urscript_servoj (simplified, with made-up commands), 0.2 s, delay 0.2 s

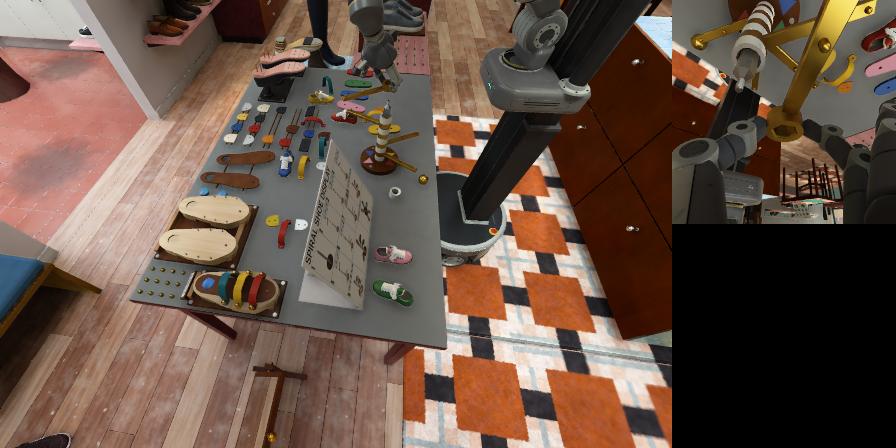R joints -6 34 19 91 -48 100 52, 523 125 316, -34 -27 -90, 61 -79 1, 35, tips 0 -30 175, 30 108 170, 0 29 177, -30 95 176. Torso joints 827. Base. Camera 616 1067 858, 6 -54 -84, -100 -8 -1
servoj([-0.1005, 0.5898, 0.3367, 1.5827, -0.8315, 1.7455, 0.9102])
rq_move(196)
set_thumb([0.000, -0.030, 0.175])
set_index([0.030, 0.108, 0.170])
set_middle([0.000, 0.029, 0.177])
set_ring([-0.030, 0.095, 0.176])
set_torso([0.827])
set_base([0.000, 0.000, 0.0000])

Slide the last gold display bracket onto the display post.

servoj([-0.1821, 0.6296, 0.3792, 1.5071, -0.8661, 1.8084, 0.9183])
rq_move(221)
set_thumb([0.000, -0.001, 0.163])
set_middle([0.000, -0.015, 0.156])
set_ring([-0.030, 0.094, 0.176])
set_base([0.000, 0.000, 0.0003])
